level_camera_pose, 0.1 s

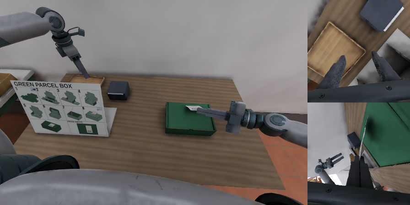R 222 478 294, -84 32 44, -4 76 -64, 0. L -398 439 523, 0 100 0, 66 0 -75, 69. Base. Head 9 54. Camera 641, 0 81 58, 100 0 0
R555620324416532544496576436000 L400610381500600500566500425069 B500500500 E500500

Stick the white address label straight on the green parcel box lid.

R555623321416532544496576436000
